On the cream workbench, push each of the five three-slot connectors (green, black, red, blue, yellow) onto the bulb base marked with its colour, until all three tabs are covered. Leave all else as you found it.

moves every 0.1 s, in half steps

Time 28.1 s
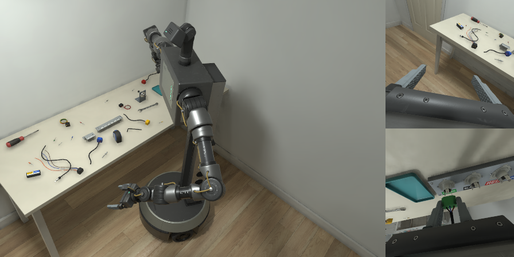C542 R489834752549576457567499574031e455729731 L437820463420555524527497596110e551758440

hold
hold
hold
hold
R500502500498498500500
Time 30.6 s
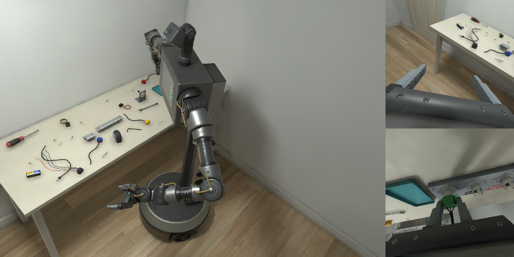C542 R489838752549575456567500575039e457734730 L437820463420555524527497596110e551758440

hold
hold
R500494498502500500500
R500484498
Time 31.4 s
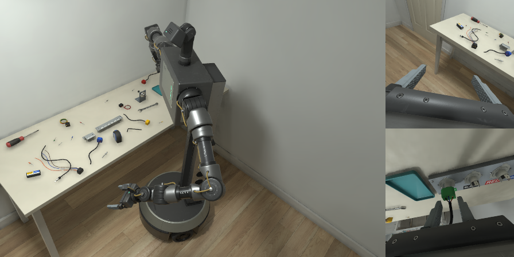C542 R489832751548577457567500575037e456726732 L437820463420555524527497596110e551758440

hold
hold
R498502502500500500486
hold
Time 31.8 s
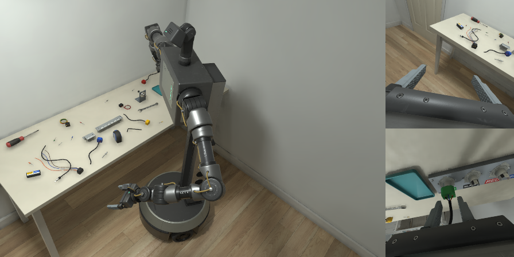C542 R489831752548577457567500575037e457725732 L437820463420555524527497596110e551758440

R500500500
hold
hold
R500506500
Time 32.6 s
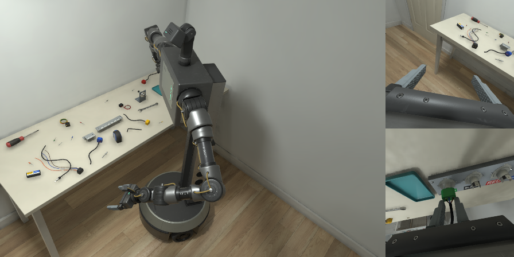C542 R489833751548577457567500574023e456728731 L437820462420555524527496596110e551758440

R500532500
R500536502
R500540502500500502500
R500536500
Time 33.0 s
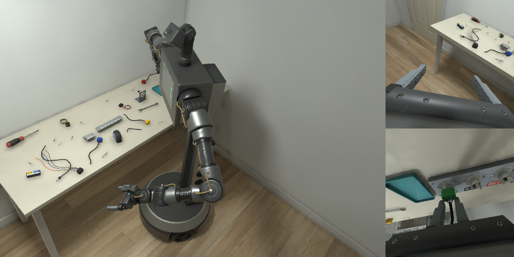C542 R489834751548576456567500574023e457731731 L437820462420555525527496596110e551758440

R502536500
hold
hold
R500526500 L498492512
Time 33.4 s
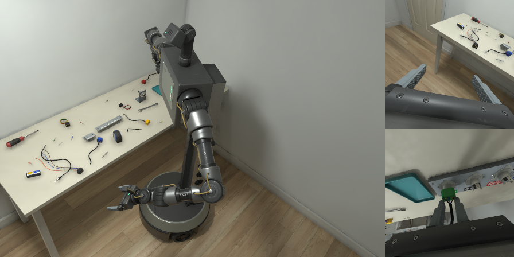C542 R489834751548576456567500574023e457731731 L437821461420555525527496596110e551758440

R502514500
R502506500
R502500500
L502498500
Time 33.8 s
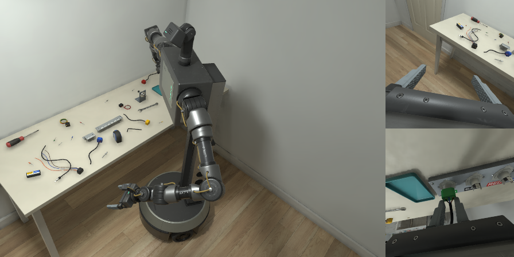C542 R489834751548576456567501574023e457728731 L437820463420555524527497596110e551759440

R502500500
hold
hold
hold
R498498500500500500515
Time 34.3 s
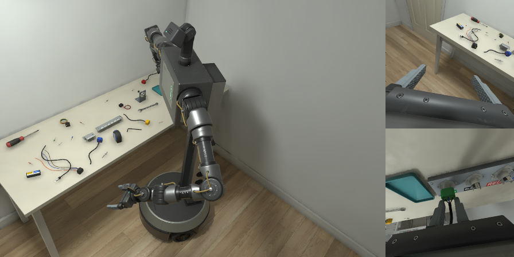C542 R489834751548577457567500574023e457728731 L437820463420555524527497596110e551758440

hold
hold
hold
R500502500
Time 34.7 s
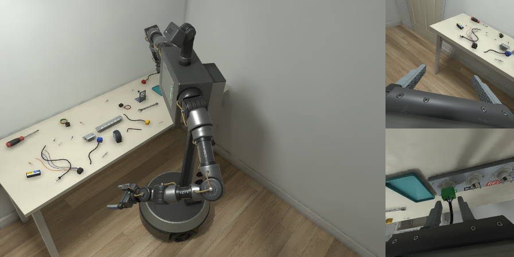C542 R489834751548577457567500574038e457728731 L437820463420555524527497596110e551758440

R498512502
R498522502
R500524502
R499520504
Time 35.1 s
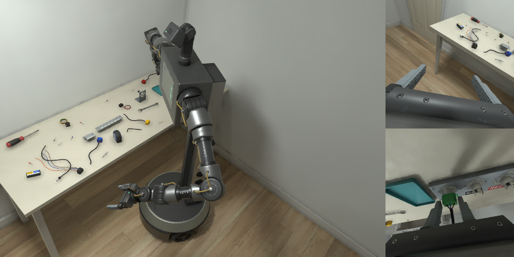C542 R489838752548576457567500574038e457732731 L437820463420555524527497596110e551758440

R502512502
hold
hold
hold
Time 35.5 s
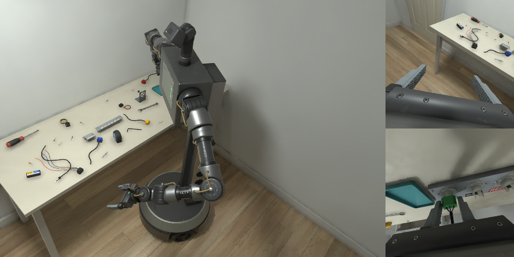C542 R489839752548577457567500574038e457734730 L437820463420555524527497596110e551758440

R498500500500500498462
hold
R500502500500500500500
R502500500
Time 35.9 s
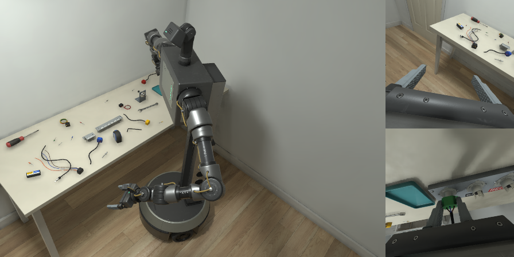C542 R489839752548576457567500574031e457734730 L437820463420555524527497596110e551758440

hold
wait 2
R500496498
hold
hold
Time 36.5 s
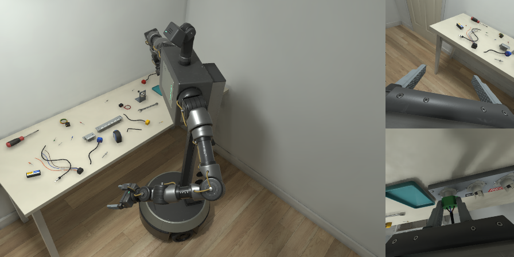C542 R489839752548576457567500574031e457734730 L437820463420555524527497596110e551758440

hold
R500498500500500500523
R498500500
hold
hold
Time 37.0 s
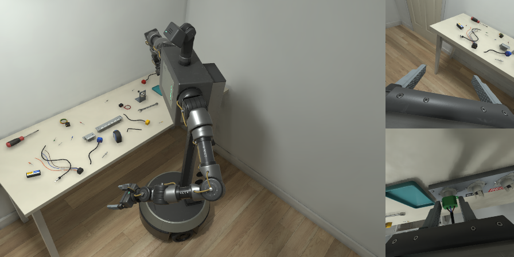C542 R489839752548576457567500574049e457734730 L437820463420555524527497596110e551758440

hold
hold
hold
hold
R495490505
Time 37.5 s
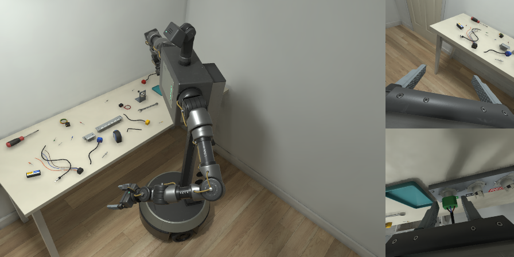C542 R489839752548576457567500574054e457734730 L437820463420555524527497596110e551758440

R486480510
R473466516502500500500
R461458516503498505500
R446470497508496515500
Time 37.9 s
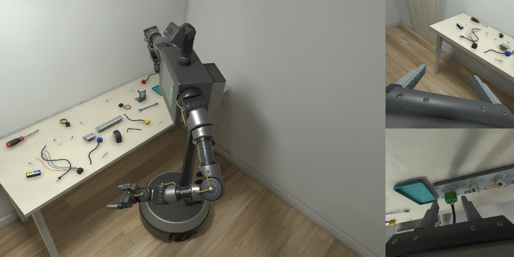C542 R483833755547578458566500575054e455728731 L437820463420555524527497596110e551758440

R436488473512492524500
R430500456516488527500e530432515 Le502500500
R425502451515484529500
R416502447517482531500
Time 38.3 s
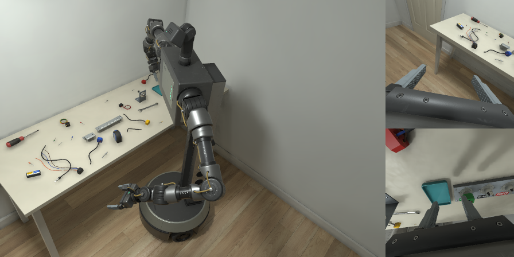C542 R469832748534589470560504580054e460714734 L437820463420555524527497596110e551758440

R413502441517482531500
R419502442515482529500
R421500440515480529500
R419496440514478527500
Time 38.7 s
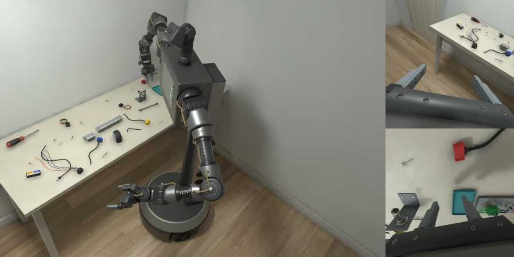C542 R451832735517598486546505588054e465706735 L437820463420555524527497596110e551758440

R421494440514478527500
R420492436514476525500
R418490433514474525500
R418486433514474523500
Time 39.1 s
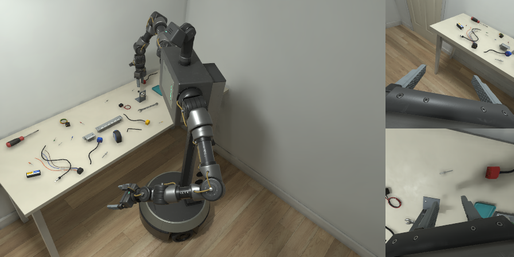C542 R434830722500600498529502596054e463706735 L437820463420555524527497596110e551758440

R418482431515472521500
R419480429515470519500
R420478432515470517500
R419474429513470516500
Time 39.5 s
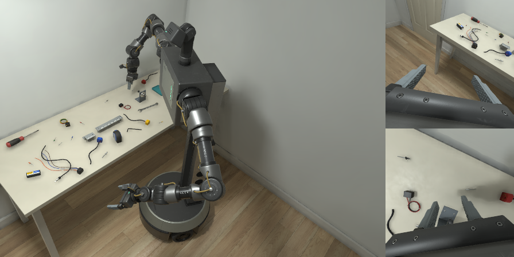C542 R417826708486599508508494599054e457712733 L437820463420555524527497596110e551758440

R419470429514468515500
R421468430514468513500
R425466430514468511500
R435470440513472508500
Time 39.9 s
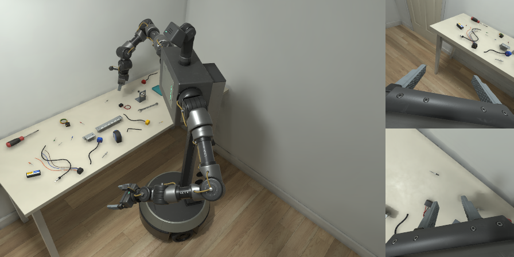C542 R400819693474596513486483598054e447720729 L437820463420555524527497596110e551758440

R449476453509478508500
R469484470505486505500
R482490485504492503500
R493496493502496500500
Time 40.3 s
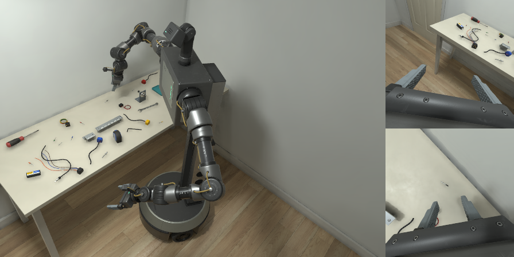C542 R392815686469594514475478594054e441724725 L437820463420555524527497596110e551758440

hold
R500500500
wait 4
R502500500
hold
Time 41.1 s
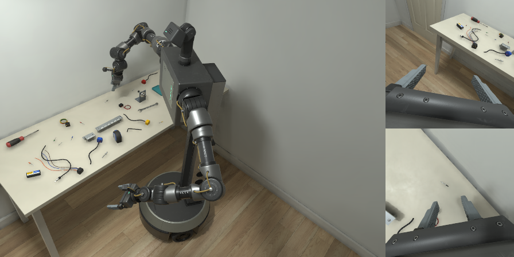C542 R392815686469594514475478594054e440724725 L437820463420555524527497596110e551758440

hold
hold
B500500502
B500500510
B500500522
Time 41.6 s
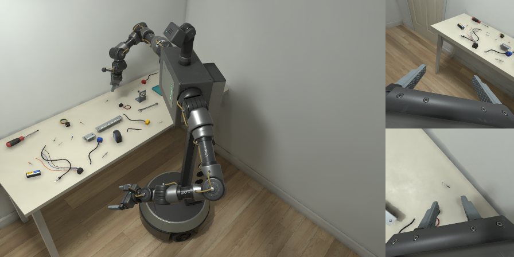C542 R390815683469594513473478594054e439724724 L440820461420555523525497597110e553758440

R498498498 L502500498 B500500535
B500500545
L503500496 B500500554
R500500498 L502500498 B500500562
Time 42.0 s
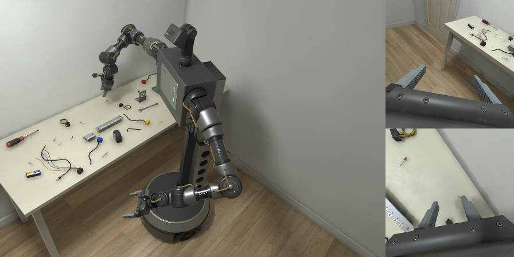C542 R377815663467594509460478589054e422724712 L459820450417555511511497599110e571758445

B500500569
R500500498 B500500572
B500500577
L502500500 B500500578
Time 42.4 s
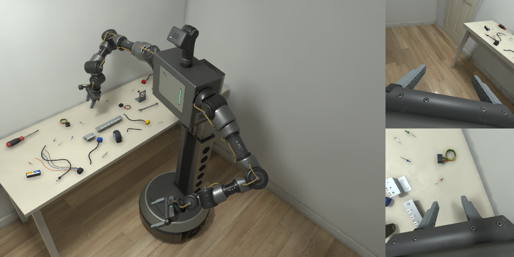C542 R363815628466594501441478577054e396724687 L491820439417555492488497599110e601758459

B500500576
R500500500 B500500575
B500500571
L500500500 B500500564
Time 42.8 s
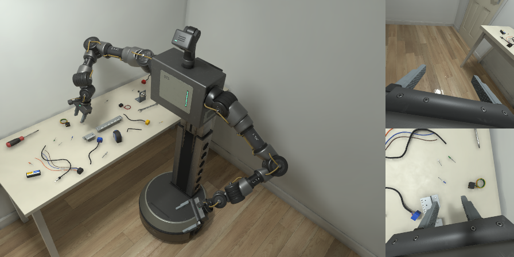C542 R358815592467594494425477562054e377724656 L524820436421555474467497594110e628758480

B500500557
R500500502 L498500500 B500500549
B500500539
B500500527
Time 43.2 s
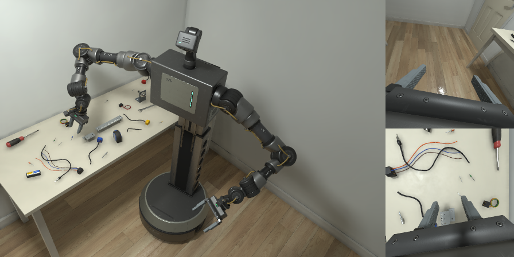C542 R359815569468594489417477551054e368724633 L545820438425555463454497589110e642758497

R500500502 B500500515
R499500504 L496498499
hold
L498500502
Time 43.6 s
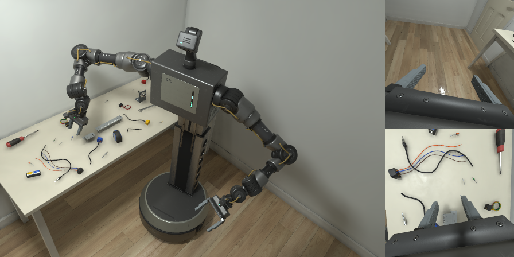C542 R359815567468594489416478550054e367724629 L547820438426555462453497588110e645758501

hold
hold
hold
R504504489500496500500
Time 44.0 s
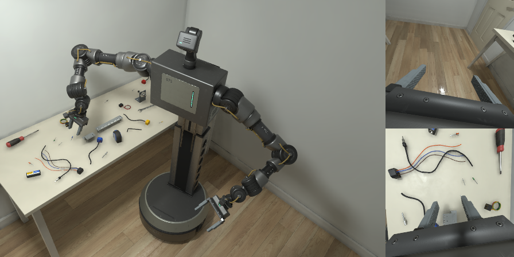C542 R359815567468594489416477550054e367724629 L547820438426555462453497588110e645758501

R508508475502490500500
R517514450502482502500
R522520431500474502500
R524526419500466500500
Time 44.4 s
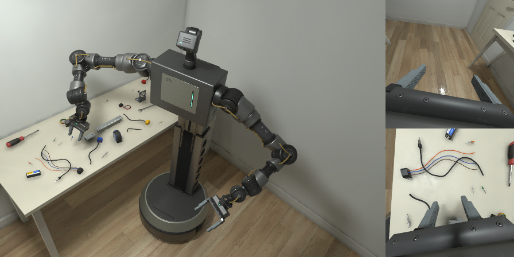C542 R363819555469594484410476536054e366729622 L547820438426555462453497588110e644758501

R522528419498464500500
R519528424496462499500
R516526432494462497500
R514522442493462495500
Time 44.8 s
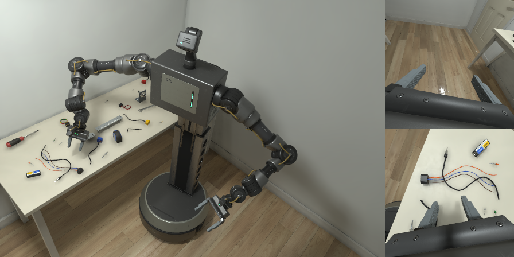C542 R366824539476594474403479511054e366735613 L547820438426555462453497588110e644758500

R513522447493462493500
R510520455493462491500
R509518461493462491500
R508516467492462488500
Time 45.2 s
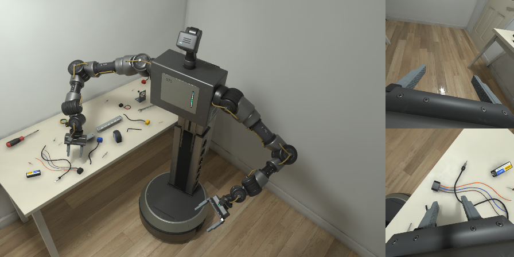C542 R368829530491593466403485484054e366738610 L547820438426555462453497588110e645758500

R507514473492464488500
R504512476492464486500
R506510479492464486500
R505508483492464486500
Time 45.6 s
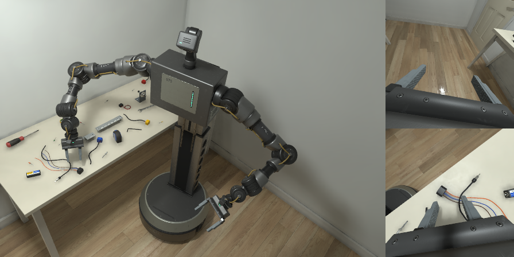C542 R370831525510591460409492459054e366740608 L547820438426555462453497588110e644758501

R504506487492466486500
R504506489492466485500
R504504490491466484500
R503504492491466484500
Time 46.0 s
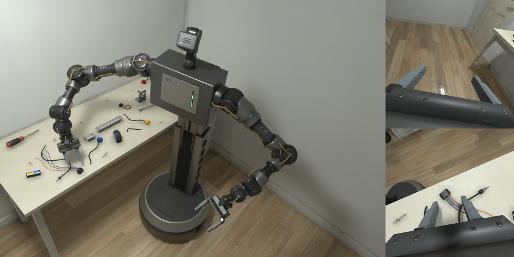C542 R370832523530586460422498437054e367741603 L547820438426555462453497588110e644758501

R505504495491466484500
R505502495489468482500
R505500497489468482500
R504500499489468480500e510496431
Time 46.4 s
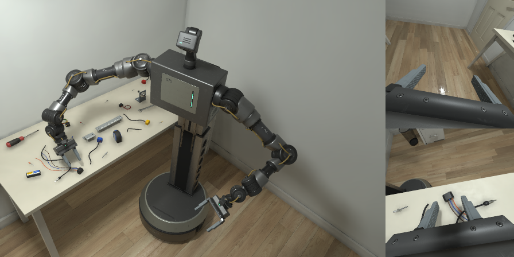C542 R371833522551578463440501420054e368743593 L547820438426555462453497588110e644758501

R506500499487470480500
R504498499487472482500e515498425
R506498501489474482500
R504502501492482486500
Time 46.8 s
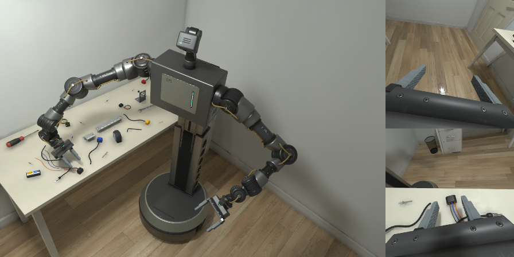C542 R372833522567567468457501410054e371743577 L547820438426555462453497588110e645758500

R509510497495490491500
R508514499497494495500
R508514499e504508499
hold
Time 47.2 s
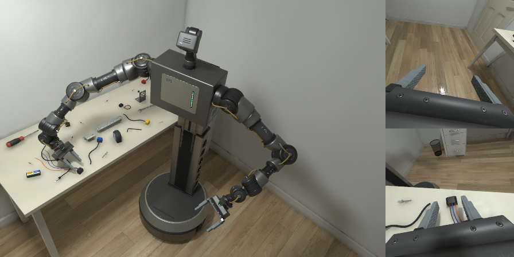C542 R374835521570564469460500408054e373746572 L547820438426555462453497588110e645758500

R502504500
hold
hold
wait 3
R500498498
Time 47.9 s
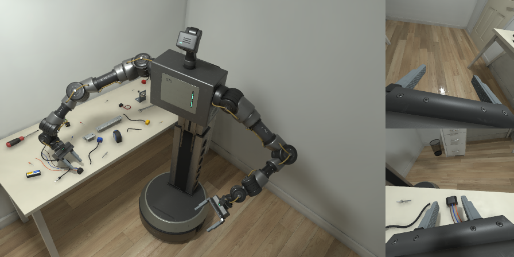C542 R374836521570564469460500408054e373746572 L547820438426555462453497588110e644758501

hold
hold
hold
R504510499
R507522495
